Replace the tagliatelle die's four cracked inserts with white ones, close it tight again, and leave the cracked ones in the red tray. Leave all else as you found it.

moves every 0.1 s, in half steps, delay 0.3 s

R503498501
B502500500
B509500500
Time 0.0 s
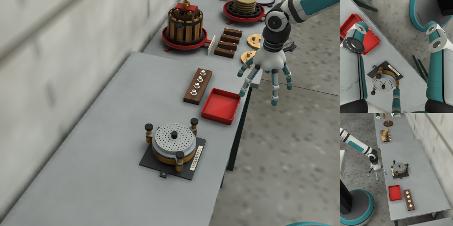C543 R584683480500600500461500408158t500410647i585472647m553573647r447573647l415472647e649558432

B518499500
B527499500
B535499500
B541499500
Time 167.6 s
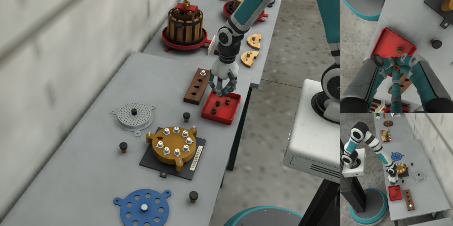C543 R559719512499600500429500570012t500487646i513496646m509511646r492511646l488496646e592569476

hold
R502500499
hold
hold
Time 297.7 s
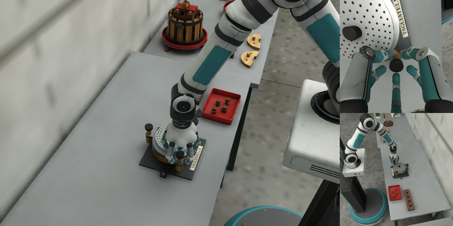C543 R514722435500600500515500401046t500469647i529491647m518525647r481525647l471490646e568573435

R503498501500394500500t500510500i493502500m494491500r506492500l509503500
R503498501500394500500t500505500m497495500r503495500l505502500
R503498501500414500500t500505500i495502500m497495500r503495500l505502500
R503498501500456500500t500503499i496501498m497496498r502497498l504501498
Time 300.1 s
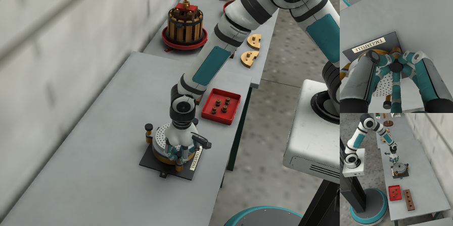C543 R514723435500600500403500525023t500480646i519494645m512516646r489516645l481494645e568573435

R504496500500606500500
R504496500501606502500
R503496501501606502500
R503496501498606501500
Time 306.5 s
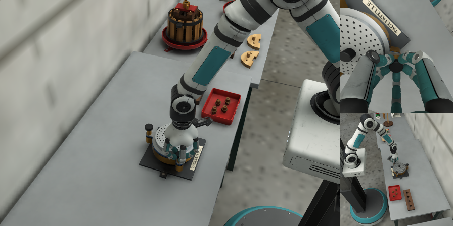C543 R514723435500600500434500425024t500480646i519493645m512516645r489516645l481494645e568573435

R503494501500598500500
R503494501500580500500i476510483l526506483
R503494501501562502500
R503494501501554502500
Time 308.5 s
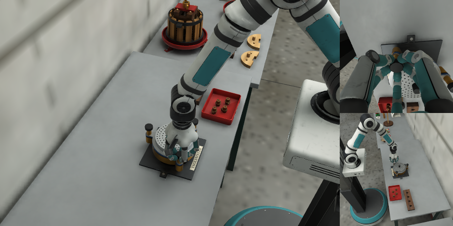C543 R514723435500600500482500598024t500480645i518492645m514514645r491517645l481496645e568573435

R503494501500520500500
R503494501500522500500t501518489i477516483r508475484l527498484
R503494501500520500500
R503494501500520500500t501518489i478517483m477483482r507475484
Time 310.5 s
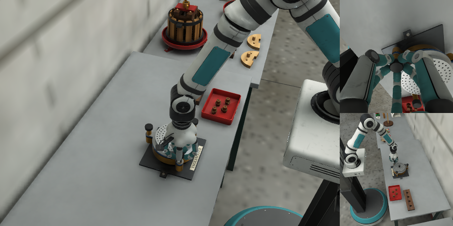C543 R514723435501600500512500599027t500479646i520492646m514516646r489518645l480494646e568574435

R503490501500498500500t500492500i508499500m504508500r494506500l492497500
R503472501498496501500t500491500i511498500m505510500r492508500l491496500
R498454505498490501500t500493501i508498501m503507501r494506501l493497501
R490446516500480500500i504499501r497503501
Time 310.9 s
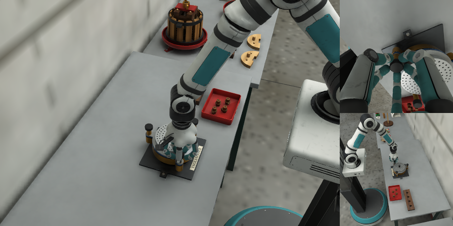C543 R514722435501600500512500599033t500475645i523492645m516519645r487520645l477493645e568573435

R474452536500468500500
R449468563500456500500
R430482582500446500500
R422492593500440500500
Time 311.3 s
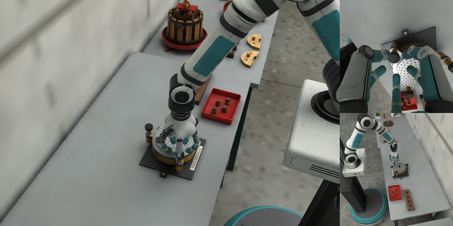C543 R511713439500600500497500600048t500468646i531490646m519526646r481526646l470490646e573569437

R423502594500440500500
R430512586501444502500
R445524567501454502500t500502500i498501500m499498500r501498500l501501500
R468538539501468502500t500506500i495502500m496495500r503496500l505502500
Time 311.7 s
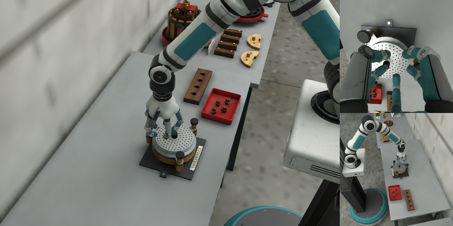C543 R495711458501600499456501590048t500468646i531490646m519526646r481526646l470490646e566576446

R489544517501480502500t500509500i492503500m495493500r505493500l508503500
R498538505501490502500t500510500i490503500m493491500r506491500l510503500
R503526501t500502499i497501499m498497499r502497499l503501499
R504512500t500508497i488504495m493490495r507490495l511503495
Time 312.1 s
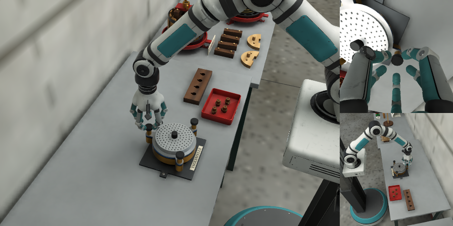C543 R486719467501600500435501576039t500473646i527492647m516522647r483523646l474492646e558585451

Rt500515492i480506488m487482487r512483488l520506488
Rm488483489r511484490l519506490
R503498501t500512494i482506490m488484489
R503498501500506500500t500513493i482506489m487483488r511485490
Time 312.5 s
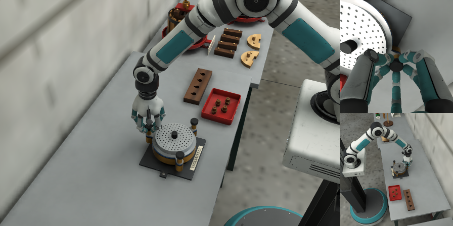C543 R486723467500600500434500575025t500480645i519494645m512516645r488517645l481494644e557587451

R503498501500522500500t500512494i483506490m488484489r510486491
R503498501500536500500t500514492i480507488m486482487r512483488l519506488
R503498501500542500500t500516491i478509486m484481485r512481487l522505487
R503498501500542500500t500518489i476511483m481480482r512478484l525504484
R503496501500542500500t500518490m479481483r511477485
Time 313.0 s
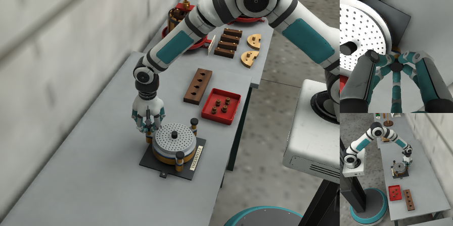C543 R486723467500600500442500581025t500480645i519493645m513516645r489517645l481495645e557588451

R503496501500542500500i477514484r509476485l525501485
R503496501501542502500i477515484m477482482r508476485l525499485
R503496501501540502500
R501496502500528500500i477516483m476483482r507475485l525498485
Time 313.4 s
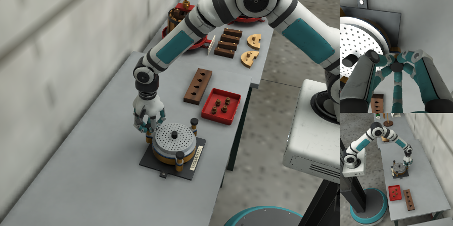C543 R486723467501600500469500595024t500481645i518491645m515514645r492518644l481498644e557588451

R501496502500520500500
R503496501500516500500i478518483r506475485l526497485
R503496501500516500500
R503496501500516500500i478518483m475484482r506474485l526496485
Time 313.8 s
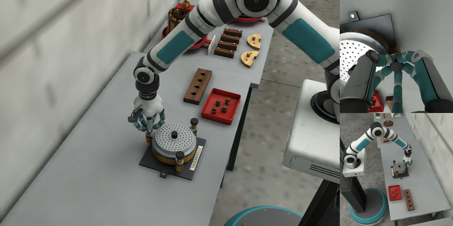C543 R486723467500600500492500600024t500481645i518491645m515514645r492518644l481497644e557588451

R503496501500516500500
R503496501500516500500t501518489i478519483m474484482l526495484
R503496501500516500500
R503496501500516500500t501518489i479520483m474484482r505474484l527494484
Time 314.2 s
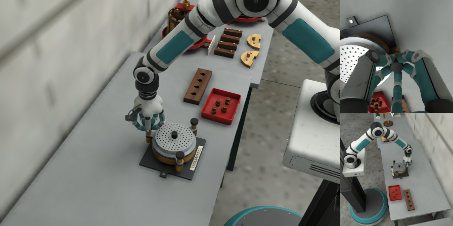C543 R486723467500600500502500600024t500481645i518491645m515514645r491518644l481497644e557588451

R503496501501516502500
R503496501501518502500
R503496501500518500500
R503498501500518500500t501518489i479521482m474485481r505473484l527494484
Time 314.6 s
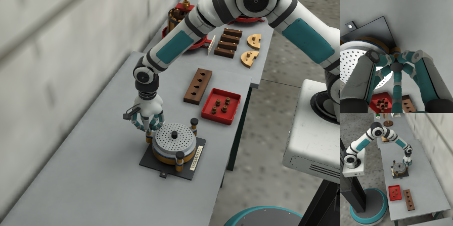C543 R486723467500600500512500599024t500481645i518492645m514515645r491517645l481496644e557587451

R503498501500498500500
hold
hold
Rt501518489i479517483m475485482l527497484
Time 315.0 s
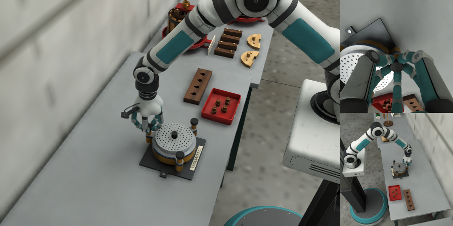C543 R486723467500600500520500598024t500481645i519493645m514515645r490517645l482495644e557587451

hold
Rt501515491i481513486m478486485r506477486l523499486
Rt500507497i492506496m491493495r503490496l510500496
Rt500499500i500500501m501500500r500499500l501500500
Ri501500500r499500500l500499500
Rm500501499r499500499l500499499
Rt500500499i500501498m499501499r499500499l500499499
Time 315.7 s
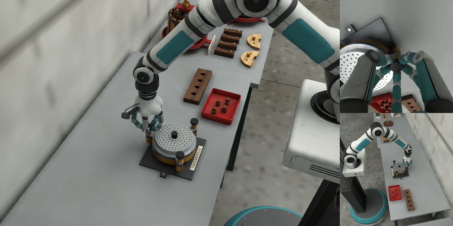C543 R486722467500600500516500599026t500480646i520495645m514516646r489518645l481494645e557587451

Rt500498499i502500499m500502499r499501499l498499499
Rt500493500i506499500m502506500r495505500l493497500
R503494501t500490501i510496501m504509501r493507501l490497501
R503476501500498500500i507496502m504507502l492498502
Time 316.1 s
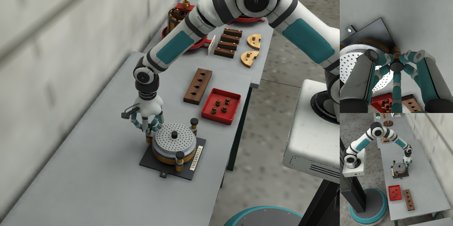C543 R486723467500600500517500599029t500478645i522494645m515518645r488519645l479493645e557588451

R505458502501494502500t500496501
R519448506501484502500r499501501
R540452508500476500500
R573464514500464500500
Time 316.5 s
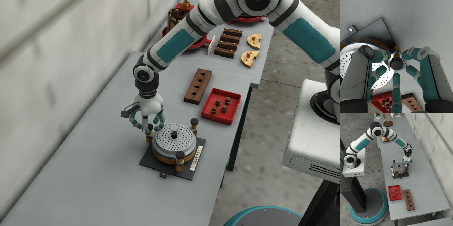C543 R486718467500600500515500599047t500469646i530491646m518525647r482526646l471490646e559585451

R601478522500454500500
R619490526499450498500l499500500
R624498526499450498500
R615510521499452498500
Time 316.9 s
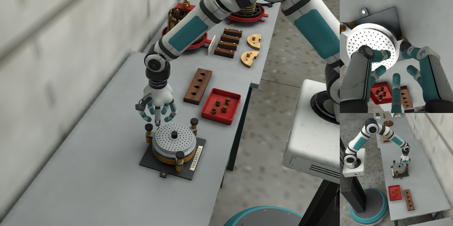C543 R500711470499600501489499599048t500468646i530490647m519526647r482526646l470490646e569574451

R598520519500456500500t500501500i498500500m498498500r501499500l501500500
R563536512500468500500t500504500i495501500m496495500r503496500l505502500
R531546507499480498500t500508500i492503500m494493499r505493500l508503500
R510544502501490497500t500510500i490504500m497495499r506491500l510503500
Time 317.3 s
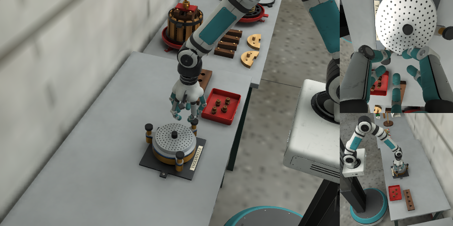C543 R524713475499600500456500590047t500469646i530490647m519525647r482526647l470490646e580567454

R503532501t500505500i495502500m497495500r503496500l505501500
R502516499t500504500i495502500m498496500r503495500l505501500
Rt500503500i499500500m497496500l504501500
R503498501t500504498i493502497m496495497r504494497l506502497
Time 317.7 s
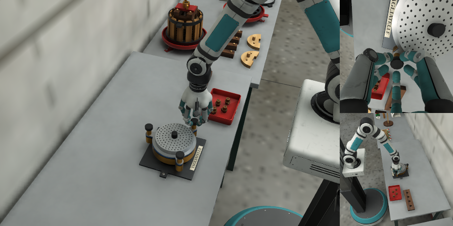C543 R528722475500600500447500585030t500478646i521493647m514519646r487518647l478493647e575571456

Rt500511494i482506489m490486490r511485489l516506490
R503498501500502500500t500513492i479507487m488483487r513482487l519506488
R503496501500516500500r512483488
R503496501498532501500m488485489l517506490
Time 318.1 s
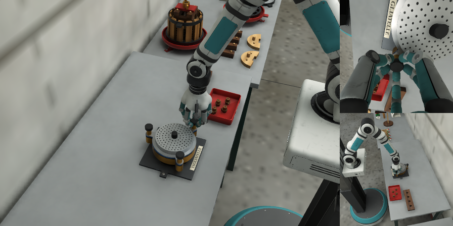C543 R528723475500600500447500585025t500480646i520494646m513517646r488517647l481494646e575571456

R503496501499540503500t500513493i479507487m487484488r512482487l518506489
R503496501501542502500t500515492i477509485m486482486r514480485l521507487
R503496501500542500500t500517490i474510483m484480484r515478483l524507484
R503496501500542500500t500518490i473510482m483479483r516477482
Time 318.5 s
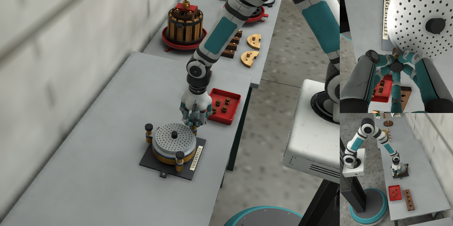C543 R528723475500600500465500594024t500480645i519493646m513516646r489516646l482494645e575571457

R503496501500542500500r515477482l524507484
R503496501500542500500
R503496501500542500500
R503496501500542500500i473512481m482480482l525506484
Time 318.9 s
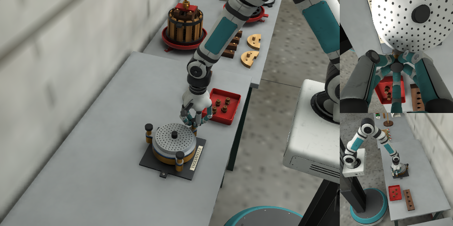C543 R528723475500600500495500600024t500481645i519493646m513516646r489517646l482495645e575571456

R503496501500542500500
R501496502500542500500
R501496502500542500500t500517489i474513481m481481482r513476482l525504484
R503496501500542500500
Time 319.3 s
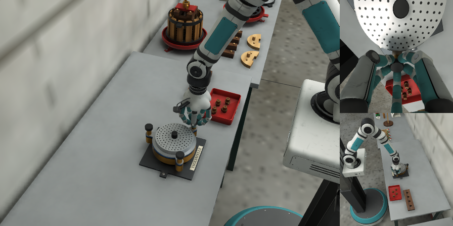C543 R528723475500600500526500597024t500481645i519493646m514516646r490517646l482495645e575571456

R504496503500542500500
R504494503500542500500
R503494501500542500500i474514481m480482483r512475482l525503484
R501494502500542500500
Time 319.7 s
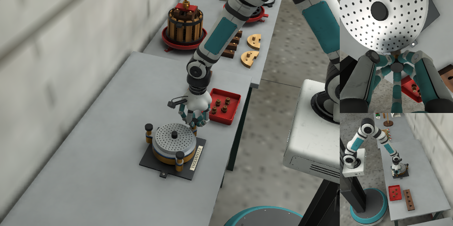C543 R528723475500600500553500585024t500481645i519492646m514515645r490517646l482495645e574571457

R502494504500532500500i475516481m479482483r511475483l525501484
R504494503501522502500
R504494503501518502500i475517481m478483483r510474483
R504494503500516500500
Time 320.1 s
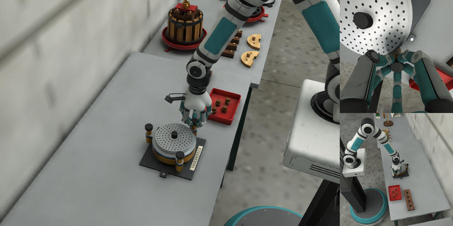C543 R528723475500600500574500568024t500480645i519492646m515515645r491517646l482495645e574571457

R504494503500516500500t501518490i476519481m477484483l526499484
R504494503500516500500
R504494503500516500500t501518490i476520481m475485483r509473482l527497484
R504494503500516500500
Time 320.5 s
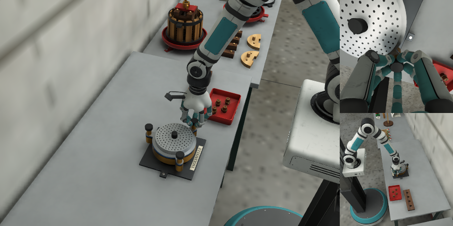C543 R528723475500600500581500559024t500481645i518491646m515514645r491518646l482496645e575571456

R504494503500516500500t501518489i477521480r508472482l527496483
R504496503500518500500
R504496503500518500500t501518489i477522480m474486482r507472482
R504494503500516500500
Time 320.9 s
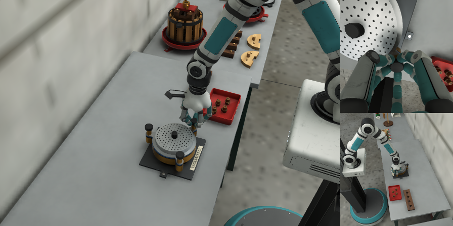C543 R528723475500600500586500551024t500481645i518491646m515514645r491518646l482496645e575571456

R503498501500498500500t501518490i478523481r507471482l527495484
R503498501500494500500t501518490i478524481m473487483
Rt501517489i478524480
Rt501517489r508471481l526499483
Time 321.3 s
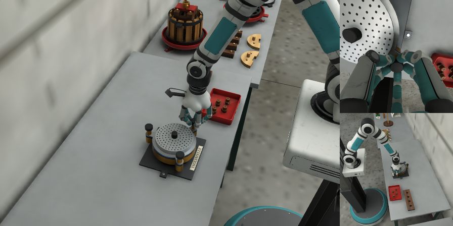C543 R528723475500600500588500547024t500481645i518491646m515515645r490517646l482495645e574571457

Rt501517489m474486482
Rt501515491i478517482m477487485r507474484l523501486
Rt500506497i491509495m491493495r504489495l510500495
Rt500499500i500500501m500500501r500499500l500500501
Ri501500500m500501500r499500500l500499500
Rr499500500l500499500
Rt500500499i501502499m499501499l500499499
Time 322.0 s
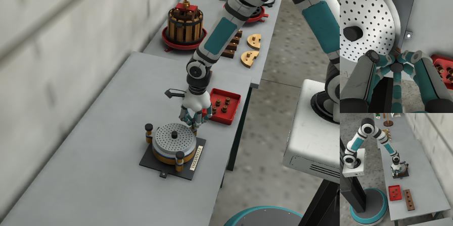C543 R528723475500600500588500548026t500480645i519491646m515515646r490519646l481493646e574571456

Rt500498499i502501499m500502499r499501499l499499499
Rt500493500i507500499m502506499r495505499l493498499
R503496501t500489501i511499500m504510500r492508500l489497500
R503476501t500492502m503508501r493506501l491498501
R503452501500494500500t500497501i504500501m501503501r497502501l496500501
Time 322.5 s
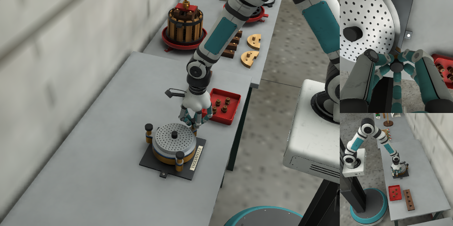C543 R528723475500600500588500547030t500478645i521491646m516517646r488520646l480492645e574571456

R506426503500472500500t500497501i503499501m501503501r498502500l496500501
R513410507500448500500t500494500i506498501m503505501r496505500l493499501
R524408515500426500500t500490500i509497500m505508500r494508500l490497500
R533414521500412500500t500489500i511497500m507509500r493509500l489497500
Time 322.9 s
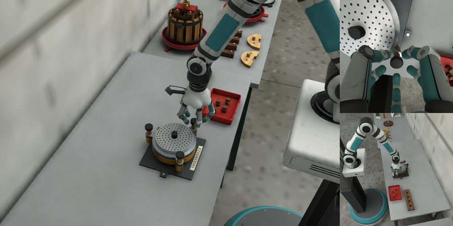C543 R528716475500600500586500551047t500469646i530490646m519525646r482526647l471490646e581566454

R542422525499408498500t500489500i511497500m507510500r493509500l489496500
R550430530499408498500
R550442530500424500500r497504500
R542456525500448500500
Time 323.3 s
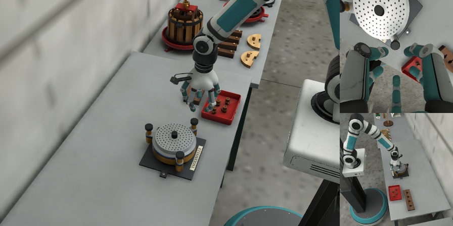C543 R533697479499600500546500589067t500458647i540487647m524533647r476534646l461487646e597558449

R526472516499470498500l499500500
R513488507
R504498503502498499500
hold
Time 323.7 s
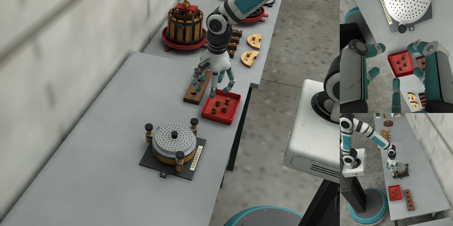C543 R542686484499600499498501600080t500452646i545485647m528539647r472539647l455485646e608554446

hold
hold
hold
hold
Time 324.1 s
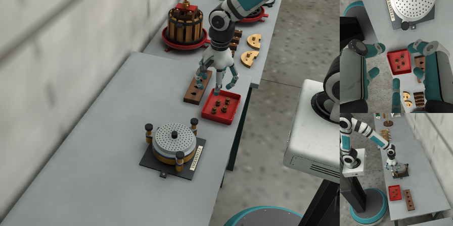C543 R543685484500600500495500600080t500452646i545485647m528539647r472539647l455485646e608554446

hold
hold
hold
hold
